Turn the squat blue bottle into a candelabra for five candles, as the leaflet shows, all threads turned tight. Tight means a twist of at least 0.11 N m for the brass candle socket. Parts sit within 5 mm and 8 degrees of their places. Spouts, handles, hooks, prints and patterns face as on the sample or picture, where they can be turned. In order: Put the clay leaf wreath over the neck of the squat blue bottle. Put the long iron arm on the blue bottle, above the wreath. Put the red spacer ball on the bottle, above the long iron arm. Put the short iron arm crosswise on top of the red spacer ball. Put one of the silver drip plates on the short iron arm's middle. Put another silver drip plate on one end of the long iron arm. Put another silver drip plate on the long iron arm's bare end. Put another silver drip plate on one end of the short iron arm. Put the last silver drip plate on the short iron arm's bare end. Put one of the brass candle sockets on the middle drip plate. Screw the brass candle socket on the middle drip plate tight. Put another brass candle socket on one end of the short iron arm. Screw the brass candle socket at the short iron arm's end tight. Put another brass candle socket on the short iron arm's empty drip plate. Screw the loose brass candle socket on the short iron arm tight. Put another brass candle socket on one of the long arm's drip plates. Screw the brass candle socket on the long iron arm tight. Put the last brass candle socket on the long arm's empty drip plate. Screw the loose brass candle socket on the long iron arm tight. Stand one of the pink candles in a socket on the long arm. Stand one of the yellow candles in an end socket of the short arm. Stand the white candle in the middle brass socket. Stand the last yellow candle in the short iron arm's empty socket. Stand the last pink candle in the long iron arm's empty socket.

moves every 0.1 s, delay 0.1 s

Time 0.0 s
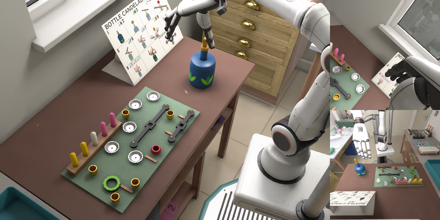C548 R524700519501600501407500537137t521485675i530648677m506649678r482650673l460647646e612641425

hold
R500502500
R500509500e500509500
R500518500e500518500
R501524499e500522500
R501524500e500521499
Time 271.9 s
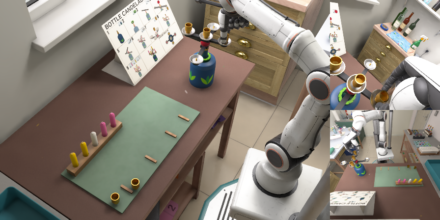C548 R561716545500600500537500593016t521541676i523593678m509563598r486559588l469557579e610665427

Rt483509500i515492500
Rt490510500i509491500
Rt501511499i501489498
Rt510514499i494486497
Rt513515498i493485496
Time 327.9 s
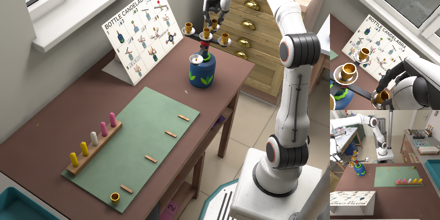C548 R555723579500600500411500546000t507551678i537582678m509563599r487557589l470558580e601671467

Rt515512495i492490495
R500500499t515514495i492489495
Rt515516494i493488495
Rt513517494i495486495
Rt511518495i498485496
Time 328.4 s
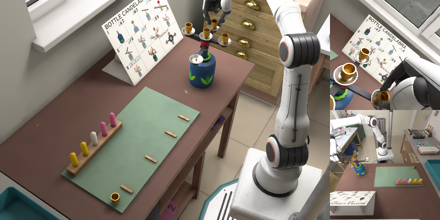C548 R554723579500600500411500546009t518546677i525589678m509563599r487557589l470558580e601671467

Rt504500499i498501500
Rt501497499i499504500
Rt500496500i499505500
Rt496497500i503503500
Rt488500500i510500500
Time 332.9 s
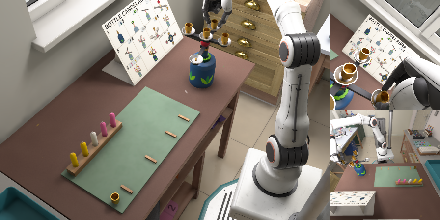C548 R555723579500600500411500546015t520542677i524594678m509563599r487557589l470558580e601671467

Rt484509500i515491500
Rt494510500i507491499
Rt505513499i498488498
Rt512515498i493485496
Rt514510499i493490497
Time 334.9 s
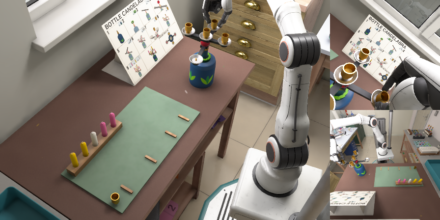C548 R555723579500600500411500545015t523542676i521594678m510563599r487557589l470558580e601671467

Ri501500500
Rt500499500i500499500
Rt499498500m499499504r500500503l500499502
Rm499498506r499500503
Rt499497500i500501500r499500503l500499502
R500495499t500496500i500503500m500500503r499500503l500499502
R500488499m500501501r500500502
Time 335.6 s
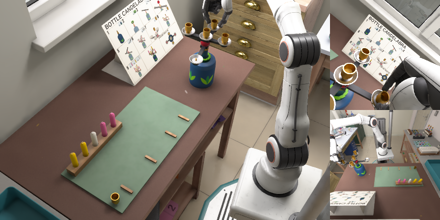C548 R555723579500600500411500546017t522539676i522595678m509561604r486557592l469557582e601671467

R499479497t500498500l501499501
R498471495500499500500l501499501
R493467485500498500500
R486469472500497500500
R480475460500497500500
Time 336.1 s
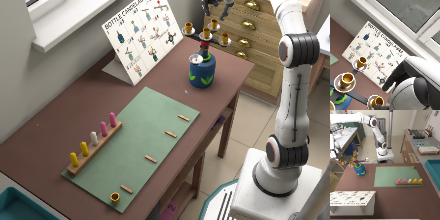C548 R553711576499600500410500544022t521536676i522597678m509562605r486557594l470555585e600671467

R477484454500497500500
R475492453500497500500
R476496454500497500500
R476499453499497500500
R476502452499497500500
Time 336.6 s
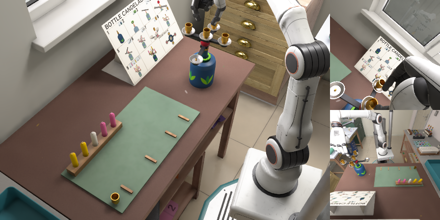C548 R540704553500600501408499539022t521536676i522597678m509562605r486557594l470555585e601666449

R476504454499497500500
R476505453499496500500
R476506453499496500500
R476507454500497501500
R476508453500497501500
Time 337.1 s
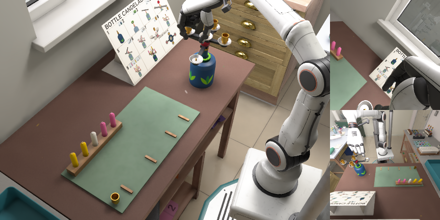C548 R527707527501600500406501534022t521536676i522597678m509562605r486557594l470555585e607665432

R476509453499497501500
R476510455499497500500
R476511454499497500500
R477511455499497501500
R477512455499497501500
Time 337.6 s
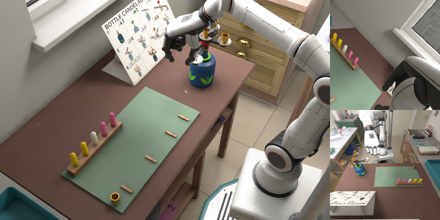C548 R513712502501600500404501529022t521536676i522597678m509562605r486557594l470555585e616666424

R476513455500497501500
R476514455500497501500
R477514455499497501500
R477515455499496501500
R477516456499496501500
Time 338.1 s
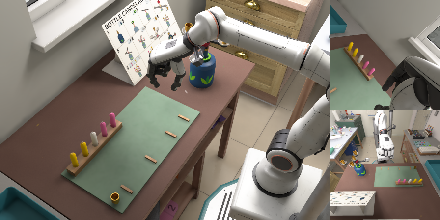C548 R500720477501600501403501523022t521536676i522597678m509562605r486557594l470555585e623667425

R477517456499497501500
R477517457499497501500
R477517457499497501500
R477518456499497501500
R477519457499497501500
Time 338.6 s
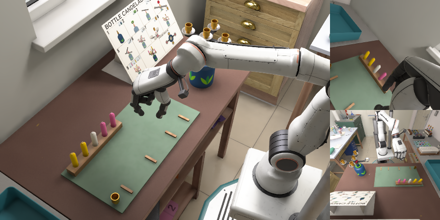C548 R487729453501600501401501517022t521536676i522597678m509562605r486557594l470555585e621666431

R478520458499497501500
R478521459499497501500
R478521459499497501500
R477523458499497501500
R478524459499497501500
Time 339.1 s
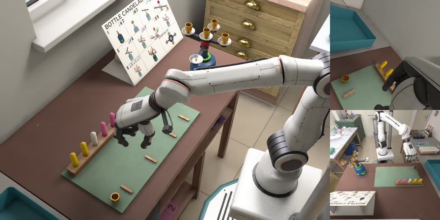C548 R474740429501600501401501511022t521536676i522597678m509562605r486557594l470555585e610665434

R478527460499497501500
R479528463499497501500
R481530466499497501500
R485530472499498501500
R489527480499498501500
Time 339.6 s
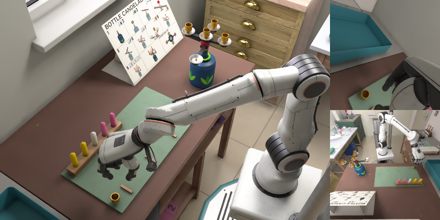C548 R463755408501600501400501506022t521536676i522597678m509562605r486557594l470555585e594665432

R493521489
R497516496
R499509501
hold
hold
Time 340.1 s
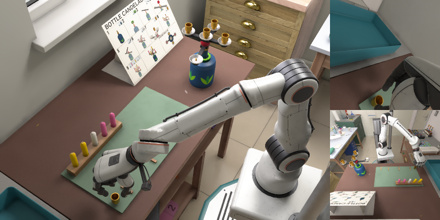C548 R459766401500600500400500503022t521536676i522597678m509562605r486557594l470555585e587667429

hold
hold
R501499500500499500500
R501499502
hold
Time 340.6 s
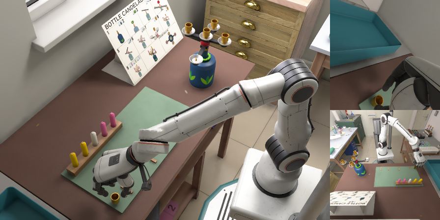C548 R459766401500600500400500503022t521536676i522597678m509562605r486557594l470555585e587667429

hold
hold
R500506501
R500513501
R500517501
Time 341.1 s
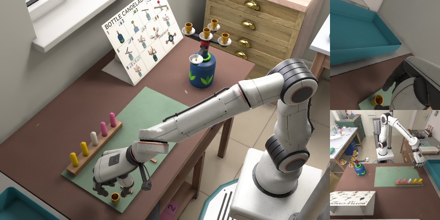C548 R459768402500600500400500503022t521536676i522597678m509562605r486557594l470555585e586667429

R501515501
R501511501
R501507501
hold
hold
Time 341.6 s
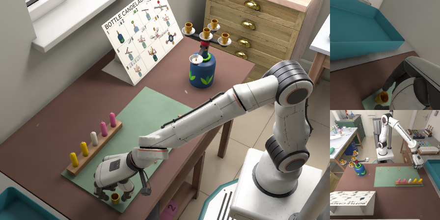C548 R459775402500600500400500503022t521536676i522597678m509562605r486557594l470555585e583668429

hold
Rt500504500i500496500
hold
Rt500504500
Rt500503500i500496500
Rt500503500
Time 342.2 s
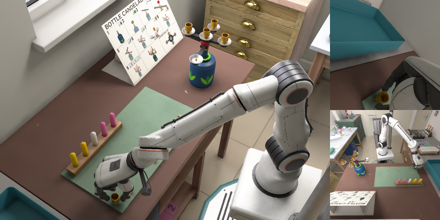C548 R459774402500600500400500503017t522540676i522594678m509562605r486557594l470555585e583668429

Rt500503500i500496500
Rt500503500i500496500
Rt500503500i500496500
Rt500502499i500497499
Rt500507498i500493498m500500497r500500497l500501497
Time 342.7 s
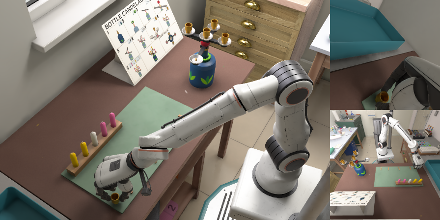C548 R459774402500600500400500503012t522543677i522590678m509562605r486557594l470555585e583668429

Rt500513496i501488496m500499495r500500496l501500496
Rt501514496i502487496m500500495r500500496l501501496
Rt501514496i502487496m500500495r500500496l501501496
R501499501i502487496m500500495r500500496
Rm500500496r500501496l500501497
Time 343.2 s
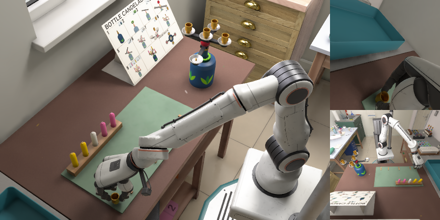C548 R459775402500600500400500503010t522544676i522588678m509562599r486557588l470557579e583668429

Rm500500496r500501496l500501497
Rm500500496r500501496l500501497
R501495500
R501489500m500500496r499501497l500501497
R502480502500501500500
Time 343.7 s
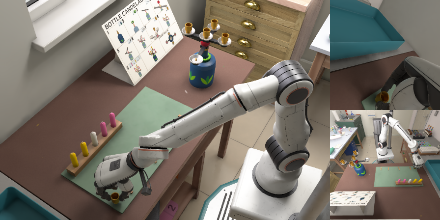C548 R459773402500600500400500503010t522544676i522588678m509562593r486558583l470558575e584667429

R504473506m500501497r499502498l500501498
R510469516500502500500
R517469530500503500500
R523470540500503500500m500501499r500502499
R525473543500503500500
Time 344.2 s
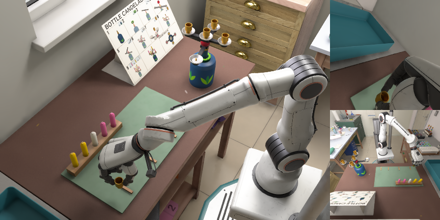C548 R464759411499600500400499507010t522544676i522588678m509563589r485560580l469559573e593665432

R526475543500503499500
R526476544500503499500
R526477545501504499500
R526478544501504499500
R526478544501504499500
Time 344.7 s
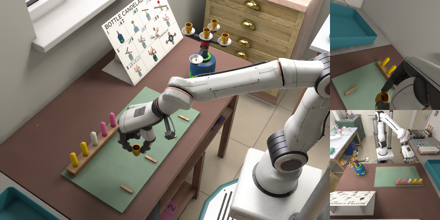C548 R478746434499600499401499513010t522544676i522588678m509564589r486561580l469559572e613665434

R526478546501503499500
R526479546501503498500
R526479546501504499500
R526480546501504499500
R526481546501504499500
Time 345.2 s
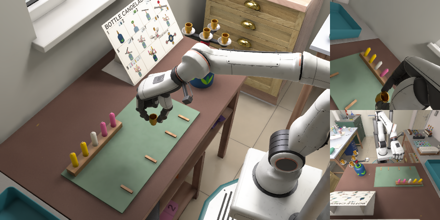C548 R492734459499600499402499520010t522544676i522588678m509564589r486561580l469559572e625667429

R526481546501504499500
R527481547501503498500
R527481547501503498500
R525483546501504499500
R526484546501504499500
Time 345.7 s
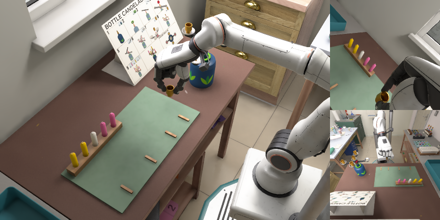C548 R507724483499600500403499526010t522544676i522588678m509564589r486561580l469559572e625668421

R526484547501504499500
R527484548500504499500
R527486548500504499500
R526488546501503499500
R526490546501503498500
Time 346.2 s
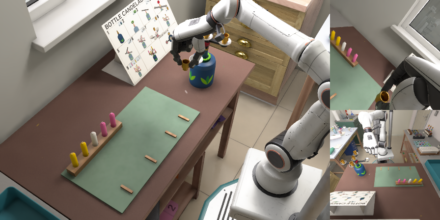C548 R522716508499600499405499533010t522544676i522588678m509564589r486561580l469559572e617666420

R523495540501503499500
R519499534501503499500
R513503524
R507507514500502499500
R503507505
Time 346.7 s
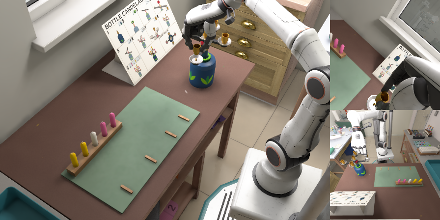C548 R532714526499600500407500537010t522544676i522588678m509564589r486561580l469559572e609665427

R502503501
R501500500
hold
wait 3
R500500499
hold
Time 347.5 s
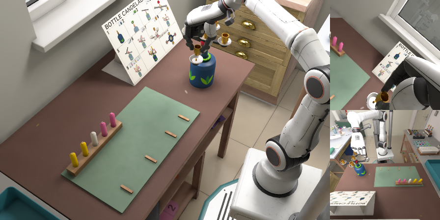C548 R532716527500600500407500538010t522544676i522588678m509564589r486561580l469559572e609665427

hold
hold
R500501499
R499503499
R499504499
R500505500501500500500
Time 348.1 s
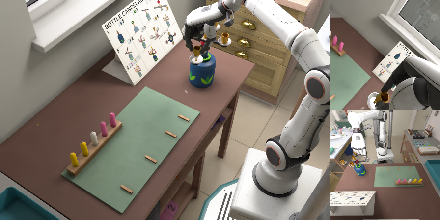C548 R532717526500600500407500538010t522544676i522588678m509564589r486561580l469559572e609665427

R500505500
R500505499
R500505499
R500505500
R500505500
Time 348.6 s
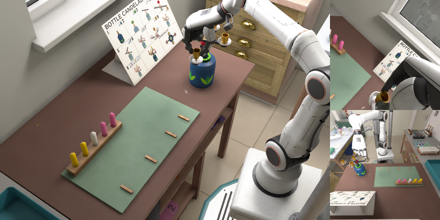C548 R532720526500600500407500538010t522544676i522588678m509564589r486561580l469559572e610665426

R500505500
R500505500
R501505500
R501504500
hold
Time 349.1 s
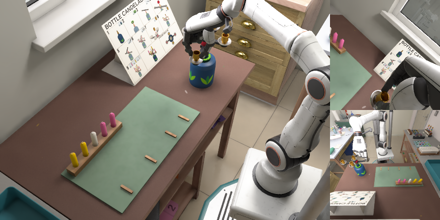C548 R532723526500600500407500538010t522545676i522588678m509564589r486561580l469559572e610665426

hold
Rt501508498i501492498m500500502r500499501l500500501
Rt500496500i500504500m500500503r500499503l500499502
Rt498495500i502505500m500499504r500499504l501499503
Rt492497500i508502500m500499504l501499503
Rt485503500i514497500r500500503l501500503
Rt483508500i516492500m500500503
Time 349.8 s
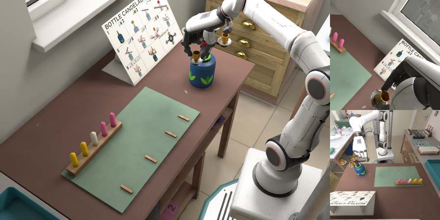C548 R532723526500600501407500538016t519541676i525593678m509563593r486560584l469558575e610665426

Rt488510500i510491500r500500502
Rt499511500i502490499m500500502l500499501
Rt508513499i495487497r500499501
Rt512515497i493485495m500500501r500499501l501500501
Rt514510499i494490497r500500501l501500501
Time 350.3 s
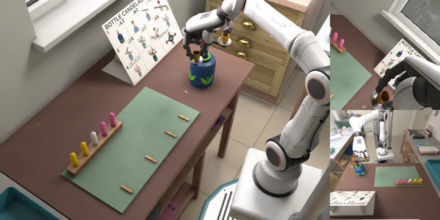C548 R532723526500600501407500538000t504552676i539580677m509563596r486560586l469557578e610665426

Ri494490496m500500501r500500501
Rt514510498i493490496
Rt514511497i493490495
Rt515512496i493489495m500500501
Rt514513495i493488494r500500501l500500501
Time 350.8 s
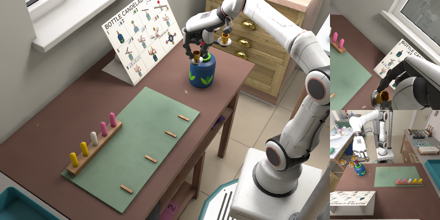C548 R532723526500600501407500538004t509548677i534584678m509563597r486559588l469557579e610665426

Rt514515495i494487495
Ri495485495
R500499499t510517494
Rt502499499i497501500
Rt501496499i499504500
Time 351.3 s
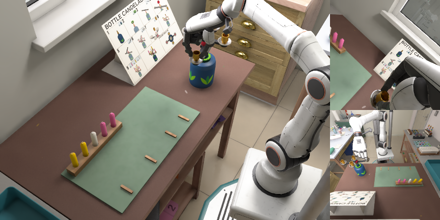C548 R532723527500600501407500538010t521545677i523588678m509563598r486559588l469557580e610665426

Rt500496499i500505499
Rt495498500i505503500
Rt488502500i512499500
Rt483507500i516493500
Rt485509500i514491500
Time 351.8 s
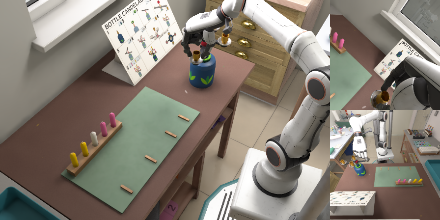C548 R532723526500600501407500538016t515541676i528593678m509563598r486559588l469557580e610665426

Rt494510500i505491499
Rt505512499i497488498
Rt512515498i493485496
Rt514510499i494489497
hold
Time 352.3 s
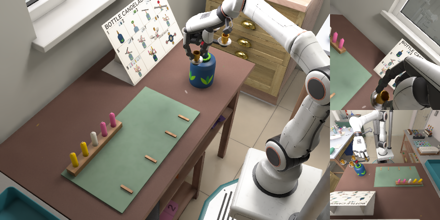C548 R532723526500600501407500538000t504552676i538580677m509563598r486559588l469557580e610665426

Rt514510498i494491496
Rt514511497i494490495
Rt515512496i493490495
Rt515513496i493489495
Rt514514495i493488495
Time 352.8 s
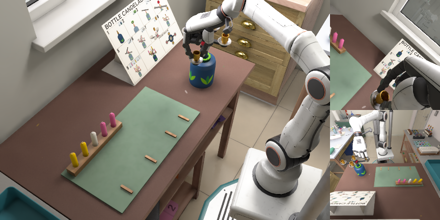C548 R532723526500600501407500538005t510548677i534584678m509563598r486559588l469557580e610665426

Rt513515495i494486495
Rt512516494i496485495
Rt505500499i496501500
Rt502498499i498503500
Rt501496500i500505500
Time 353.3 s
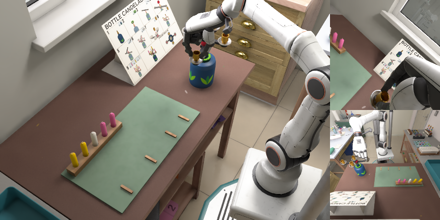C548 R532723527500600501407500537011t521543676i523588678m509563598r486559588l469557580e610665426

Rt498497500i503503500
Rt490500500i509500500
Rt484505500i515495500
Rt483509500i515492500
Rt491510499i509492499
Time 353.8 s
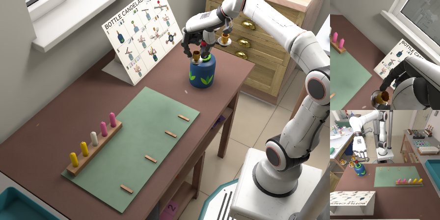C548 R532723526500600500407500538015t515541676i529592678m509563598r486559588l469557580e610665426

Rt501511499i500490498
Rt510514498i494486496
Rt512515498i493485496
Rt513510499i494490497
Rt514509499
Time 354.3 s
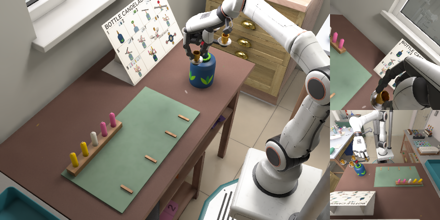C548 R532723526500600501407500538000t504552676i538580677m509563598r486559588l469557580e610665426

Rt514510498i493491496
Rt514511497i493490495
Rt515512496i493489495
Rt515514495i494488494
Rt514515495i494487495
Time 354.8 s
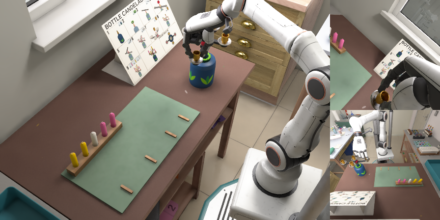C548 R532723526500600501407500538006t511547677i531585678m509563598r486559588l469557580e610665426

Rt513516495i495486495
hold
Rt503499499i498502500
Rt501496499i499505500
Rt499496499i500504500
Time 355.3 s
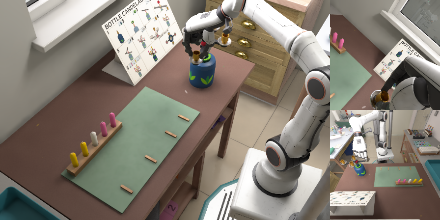C548 R532723527500600501407500538011t521543677i522589678m509563598r486559588l469557580e610665426

Rt493499500i506502500
Rt486503500i513497500
Rt483508500i516493500
Rt487509500i512491500
Rt497510500i504491499
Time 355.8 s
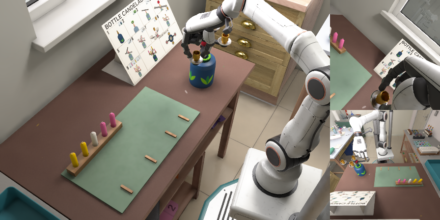C548 R532723526500600501407500538011t507544676i535589678m509563598r486559588l469557580e610665426

Rt507513499i496488497
Rt512515498i493485495
Rt513510499i494490497
Rt513509499
Rt514509498i494491496
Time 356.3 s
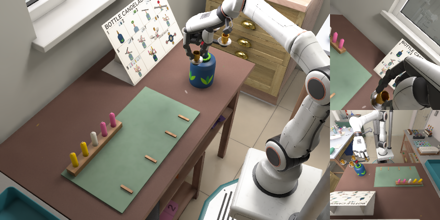C548 R532723526500600501407500538000t505552676i538580677m509563598r486559588l469557580e610665426

Rt514510497i493490495
Rt515511496i493489495
Rt515513495i493488495
Rt514515495i494487495
Rt514516495i495486495
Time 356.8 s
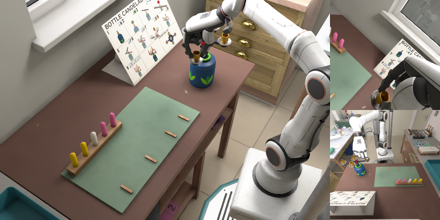C548 R532723526500600501407500537007t512546676i530586678m509563598r486559588l469557580e610665426

Ri497485495
Rt504500499i497501499
Rt501497499i499504500
Rt500496499i500505500
Rt496498500i504503500
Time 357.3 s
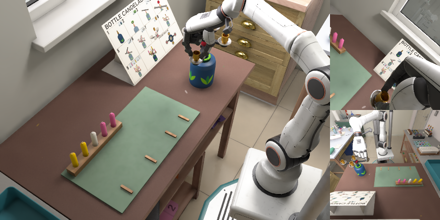C548 R532724526500600501407500538013t522542676i522590678m509563598r486559588l469557580e610665426

Rt488501500i510499500
Rt483506500i515494500
Rt484509500i514491500
Rt492510499i507491499
Rt503512499i499489498
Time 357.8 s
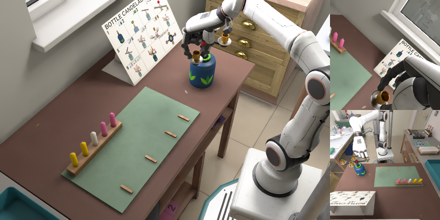C548 R532723526500600501407500538009t504545676i538587678m509563598r486559588l469557580e610665426

Rt511514498i494486496
Rt512514498i493486496
Rt513510499i494490497
Rt514509498i494491496
Rt515510497i494491495
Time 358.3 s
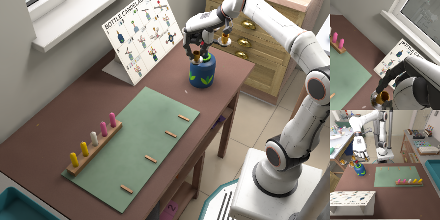C548 R532723526500600500407500538000t505551676i537580678m509563598r486559588l469557580e610665426

Rt515511497i493490495
Rt515513496i493489495
R500500499t515514495i493488495
Ri494486495
Rt511516495i495485495
